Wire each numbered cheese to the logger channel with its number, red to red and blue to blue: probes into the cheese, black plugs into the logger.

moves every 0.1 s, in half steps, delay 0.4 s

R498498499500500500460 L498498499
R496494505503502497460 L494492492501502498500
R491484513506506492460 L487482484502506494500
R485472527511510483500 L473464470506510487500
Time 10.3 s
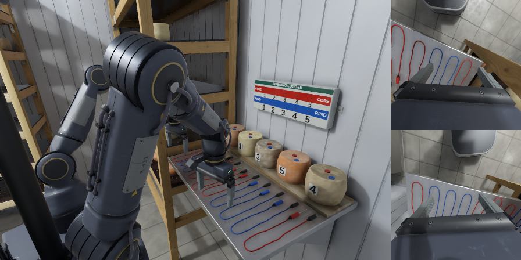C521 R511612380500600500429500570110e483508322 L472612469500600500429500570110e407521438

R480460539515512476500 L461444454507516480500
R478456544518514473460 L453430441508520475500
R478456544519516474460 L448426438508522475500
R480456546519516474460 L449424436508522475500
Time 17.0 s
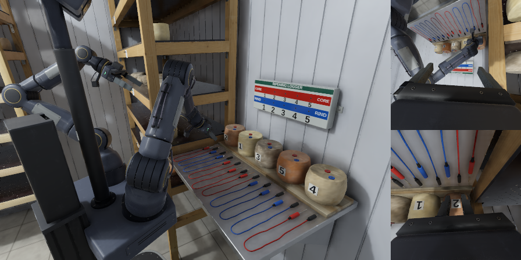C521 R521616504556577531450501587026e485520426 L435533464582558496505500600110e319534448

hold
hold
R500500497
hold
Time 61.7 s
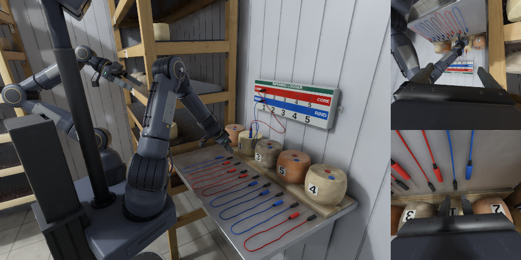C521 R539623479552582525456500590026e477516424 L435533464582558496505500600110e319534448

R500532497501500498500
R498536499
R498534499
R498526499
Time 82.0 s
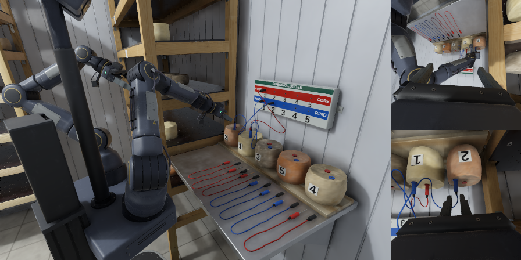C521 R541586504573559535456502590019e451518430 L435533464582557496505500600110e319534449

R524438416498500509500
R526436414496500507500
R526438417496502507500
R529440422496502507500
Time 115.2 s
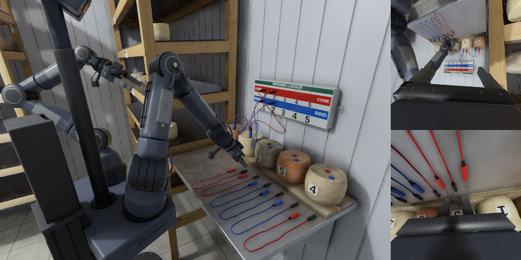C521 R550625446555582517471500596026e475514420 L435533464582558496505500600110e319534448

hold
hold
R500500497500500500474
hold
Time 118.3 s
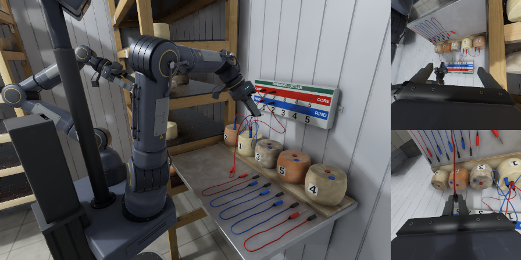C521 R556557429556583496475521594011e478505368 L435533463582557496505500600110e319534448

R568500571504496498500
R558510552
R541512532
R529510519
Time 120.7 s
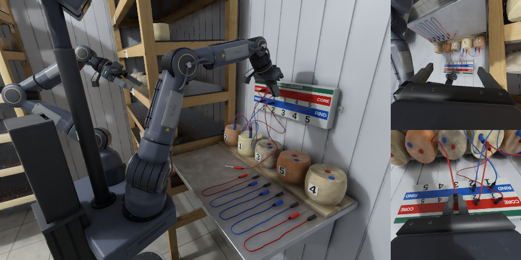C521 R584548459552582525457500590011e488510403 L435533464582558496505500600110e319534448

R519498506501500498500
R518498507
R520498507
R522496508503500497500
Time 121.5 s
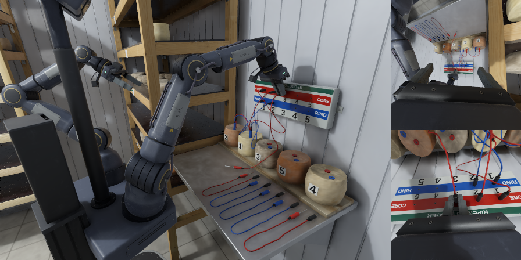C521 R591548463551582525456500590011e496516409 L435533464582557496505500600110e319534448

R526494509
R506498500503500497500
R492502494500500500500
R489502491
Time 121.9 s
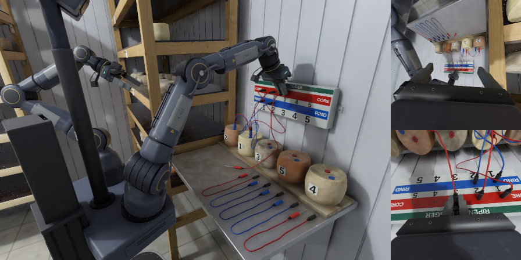C521 R593548464551582526455500589012e498518411 L434532463582557496505500600110e319534448

hold
hold
hold
R491502492499500504510
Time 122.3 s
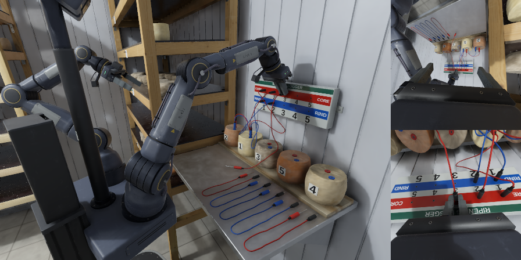C521 R594547464552581526456500590011e498517411 L435533464582558496505500600110e319534448

R491502492499500504508
hold
R491502492497500503500
hold
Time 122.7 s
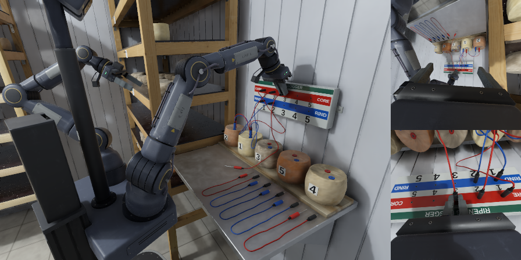C521 R594547464553581526456500590011e497516410 L435533464582558496505500600110e319534448

hold
hold
hold
hold
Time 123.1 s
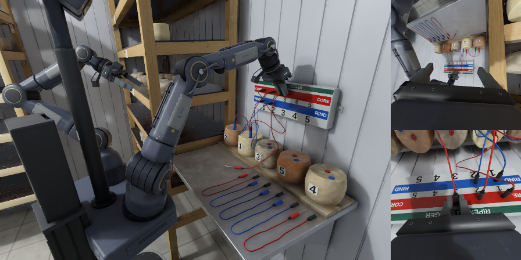C521 R593548463552581526456500590019e496516409 L435533463582558496505500600110e319534448

hold
R490484494
R478472489500502500507
R454462480502506507500e469480487
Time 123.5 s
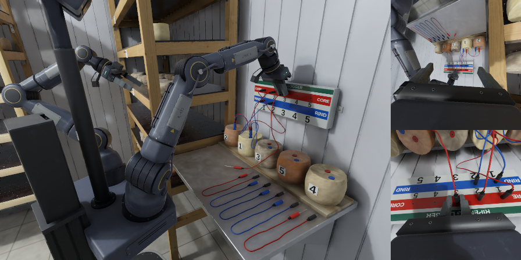C521 R593548463552582526456500590019e497516410 L435533464582558496505500600110e319534448

R430468472503510515500e458474478
R408486466503516524500
R396508465505522531500
R389522464506526534500
R391526465506528536500
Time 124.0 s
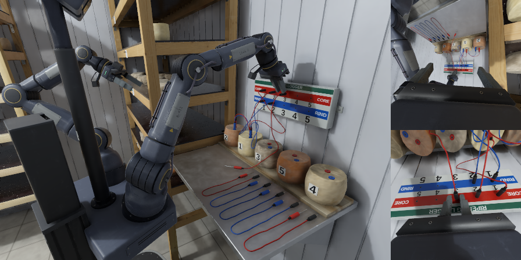C521 R589544462551583525457499590023e494514408 L435533464582558496505500600110e319534448

R397538470505530538500
R406556475503530539500
R429578485500528534500
R454594492498526533500
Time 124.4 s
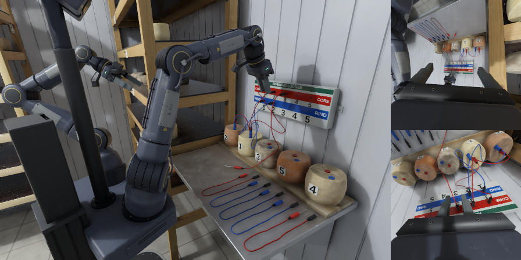C521 R569544455537590522472488595026e483507399 L435533464582558496505500600110e319534449

R475604502497524529500
R489606507496522526500
R492606509496522523500e519518558
R495606509496522523500
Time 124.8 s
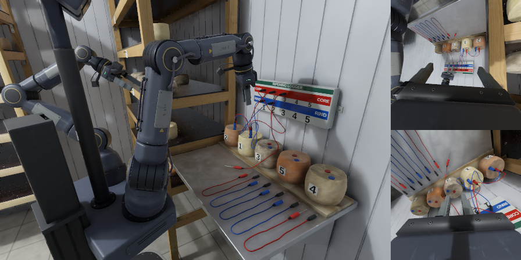C521 R550555450518597519496482598026e479505391 L435533463582558496505500600110e319534449

R495604509496520523500
R494604508496520523500
R494600508496520520500
R493596505497518519500
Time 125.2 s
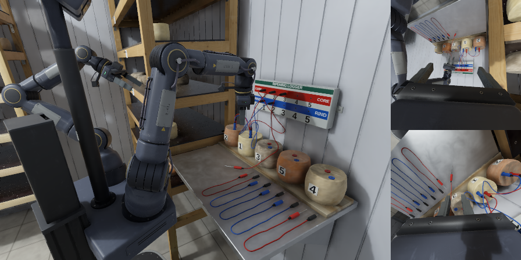C521 R546577451501599514516486598026e482507399 L435533463582558496505500600110e319534448

R496582505498514514500
R496568502498510512500
R497562500498508509500
R497558500498506506500
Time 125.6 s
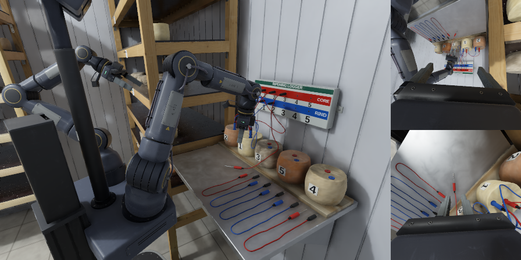C521 R545599453487598512532493594026e489513411 L435533464582558496505500600110e319534448

R498550499499504504500
R498538499499502504500
R498520499499502502500
hold
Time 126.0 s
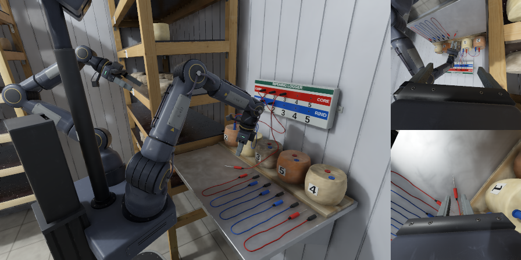C521 R544615454479597512540498591026e495520418 L435533464582558496505500600110e319534448

hold
hold
R497510497e498504509
R497522497
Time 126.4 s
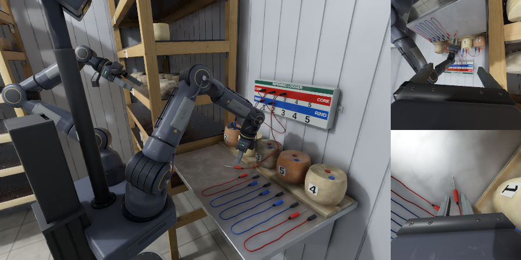C521 R544624454476597511543501591026e499524421 L435533464582558496505500600110e319534448

R496534499
R496538499
R498534499
R498526499
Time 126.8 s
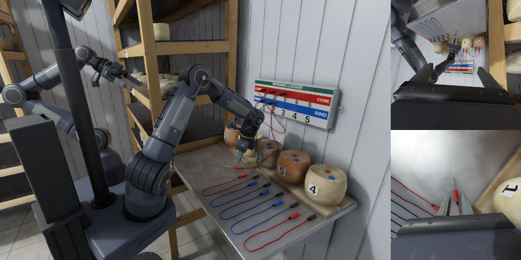C521 R544624454477597511543500590026e498524422 L435533464582558496505500600110e319534448

R498514499
R498504499
hold
R500500497501498498474
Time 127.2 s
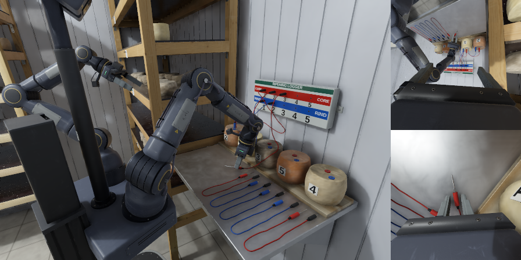C521 R544631454477597511543500590026e500527424 L435533464582558496505500600110e319534448

hold
R500500497500500500500
R500500500
hold
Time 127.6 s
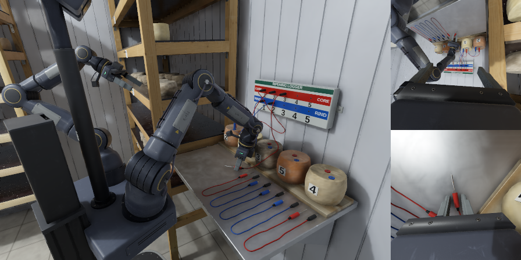C521 R544633454477597511543500590026e501527425 L435533464582558496505500600110e319534448

hold
hold
hold
R500484500
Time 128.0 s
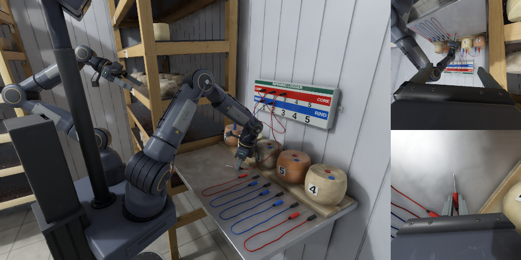C521 R544633454477597511542500591012e501527424 L435533464582558496505500600110e319534448

R500462500503498497500
R503430497506492487500
R503410497510484472500
R505398497518476455500
R510398498521470442500
R513402498522468437500e424438401
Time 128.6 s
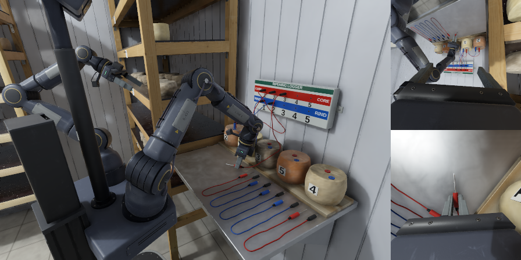C521 R544630454478597511542499591012e500526423 L435533464582558496505500600110e319534448

R513406500520466436500e433454399
R520416501516468435500e444468411
R530430505511470431500e452482439
R542444509505474429500
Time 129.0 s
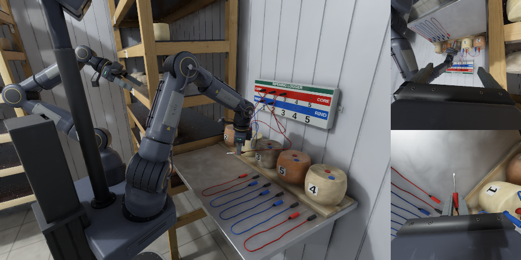C521 R545610454504598521524479595012e486511408 L435533464582558496505500600110e319534449

R548454512501478428500
R553460511500480426500
R559464511498480425500
R579468509497484429500
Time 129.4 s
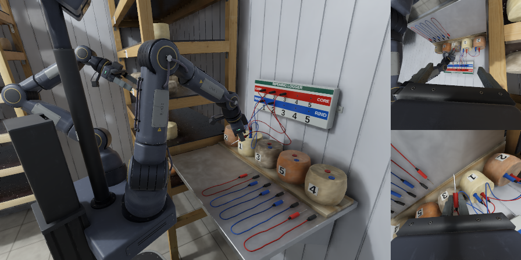C521 R550593454541583537487465593012e474504390 L435533463582558496505500600110e319534449

R594476506498488438500
R595490505498492453500
R582504502497496469500
R551516499500500484500
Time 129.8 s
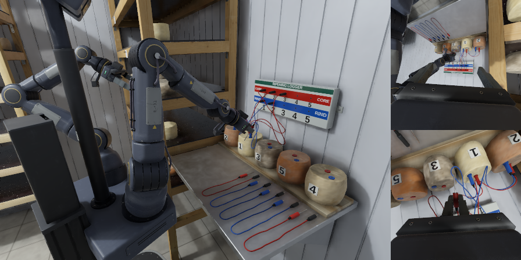C521 R560585457570554546458480588012e467504398 L435533463582558496505500600110e320534448

R524520497501500493500
R507514498
hold
hold
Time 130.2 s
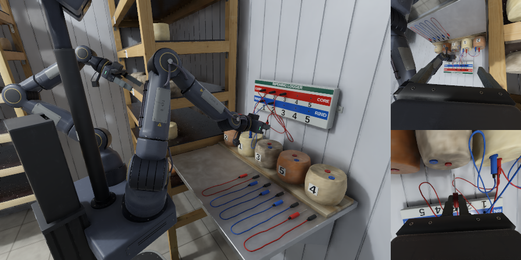C521 R579583458582529550448499586012e476512416 L435533464582558496505500600110e319534448

hold
hold
hold
hold
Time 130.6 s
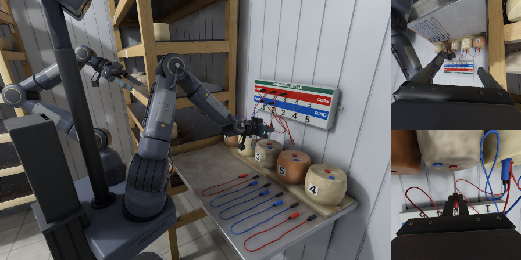C521 R582586458583526550448500585012e479515421 L435533464582558496505500600110e319534448

hold
hold
hold
hold
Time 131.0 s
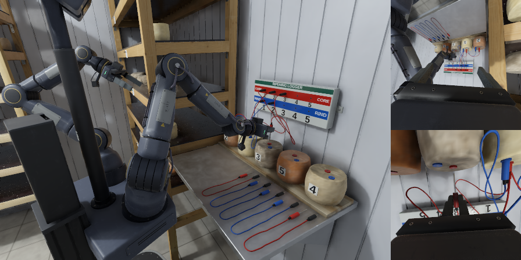C521 R582586458583526550448500586012e479515420 L435533464582558496505500600110e319534448

hold
R498504499500500497500
R498508499e496512523
R498512499e499512523
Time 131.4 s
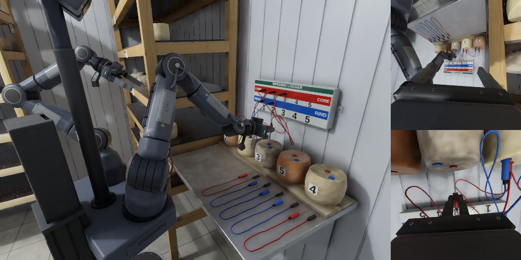C521 R582586458583526550448500586012e479515420 L435533464582558496505500600110e319534448

R500510500e503508515
R500514497e507508511
R500518497e508512512
R498526499e510516519
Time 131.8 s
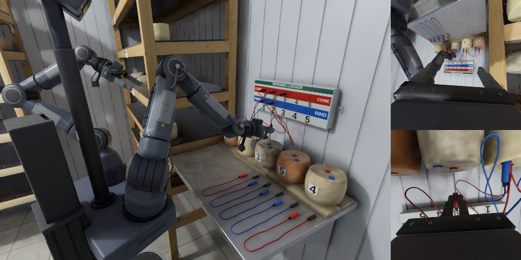C521 R582587458583525550448501585012e479516422 L435533464582558496505500600110e319534448

R498534499e515522526
R498540499e515526529
R500542497e516528527
R500544497e518530528
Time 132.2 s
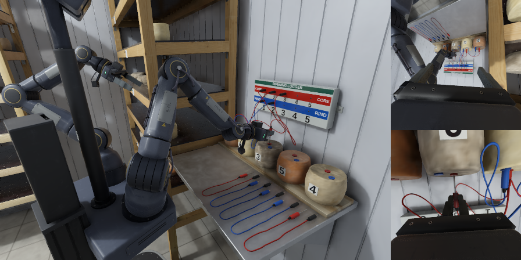C521 R582590458583525550448501586012e480518425 L435533464582557496505500600110e319534448

R501548498e518528526
R501536498e513520516
R500520497e505508507
R500510497e498496496
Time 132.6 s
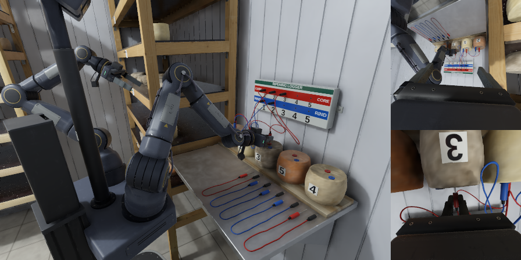C521 R582597458583524550448501585012e483523431 L435533463582557496505500600110e319534448

R500500497e493488489
R500496497e493488489
Re496492492
hold
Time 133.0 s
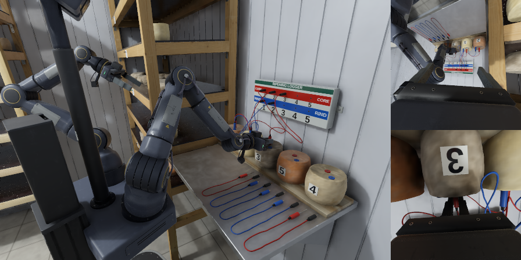C521 R582600458583522551448500585012e485526434 L434533463582557496505500600110e319534448

hold
R498496499499500502510
R498496499500500500507
hold
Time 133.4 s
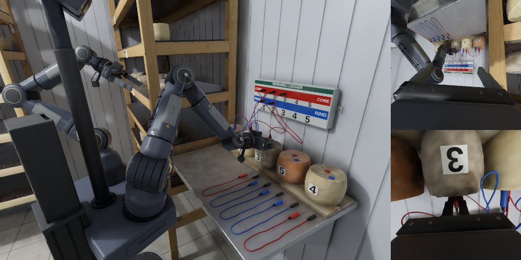C521 R582600458583524550448501586012e484525433 L435533464582558496505500600110e319534448

hold
hold
R500500497
hold
hold
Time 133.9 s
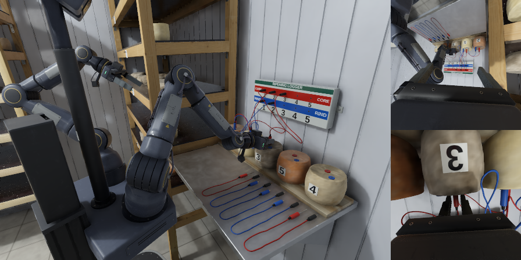C521 R582600458583524550448500586022e484524432 L435533464582558496505500600110e320534449

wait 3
R491486495
R482472487
R467446477
R452428470499500502507
R439428461495502506500
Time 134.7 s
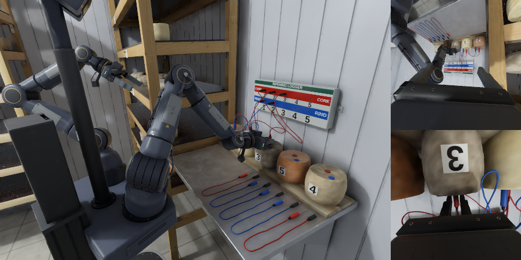C521 R582600458583525550448501585019e484524432 L435533464582558496505500600110e319534448

R431448452491502513500
R429490442487504528500
R431534436479506540500
R453576444476506547500
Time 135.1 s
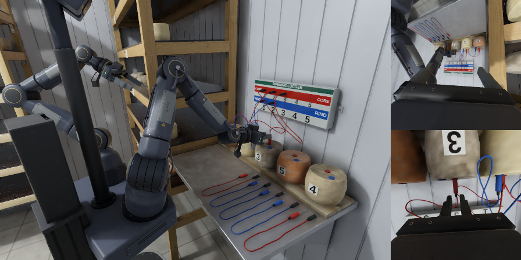C521 R576590455583525550448501585019e477515423 L435533464582558496505500600110e319534449

R481600458474506546500
R504610467475506545500
R512608473479506540500
R511592478483506533500
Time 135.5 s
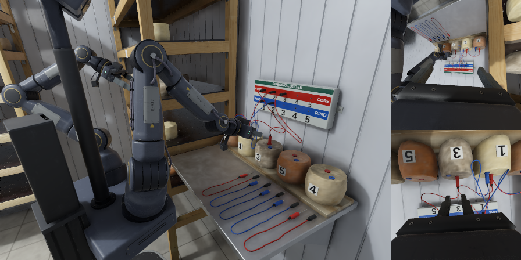C521 R561587443578544545450500587026e465504399 L435533463582557496505500600110e319534449

R507576485488504524500
R502558491493502515500
R501544493496500507500
R500524497497500503500
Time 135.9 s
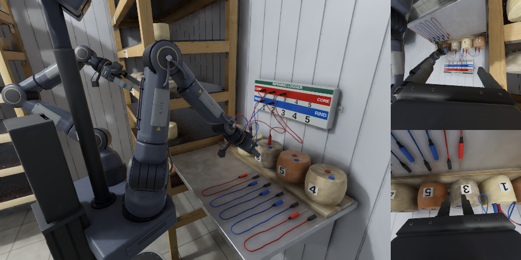C521 R560608436561573532454500589026e479506396 L435533464582557496505500600110e319534448

hold
hold
hold
R498510499
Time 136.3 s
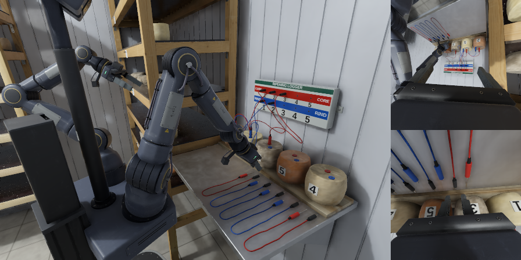C521 R561622434552581526456500590026e490510399 L435533463582558496505500600110e319534448

R498522499
R498532499
R498536499
R498534499
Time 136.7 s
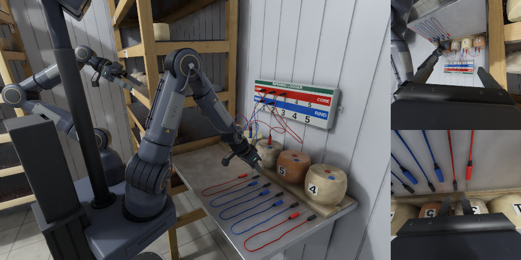C521 R561623434552582525456500590026e491510400 L435533463582558496505500600110e319534448

R498528499501500498500
R498516499
hold
hold
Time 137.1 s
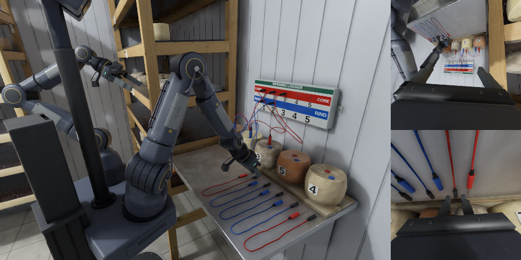C521 R561630434552582525456501590026e494513405 L435533464582558496505500600110e319534448

R498502499500500500474
hold
hold
R498502499499500502500
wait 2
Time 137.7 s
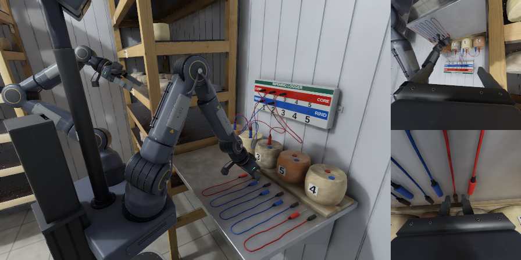C521 R561633434553581526456500590026e496515408 L435533463582558496505500600110e319534448

hold
hold
hold
hold
hold
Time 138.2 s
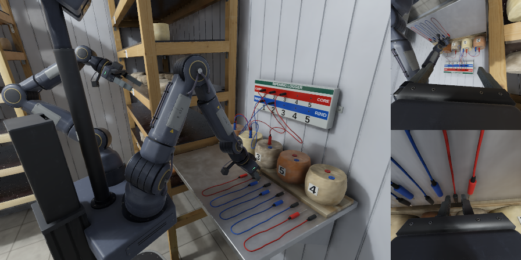C521 R561633434552581526456500590026e496515408 L435533463582558496505500600110e319534448

hold
R498484496
R495462493
R493428489497502503500
R493404481495504503500
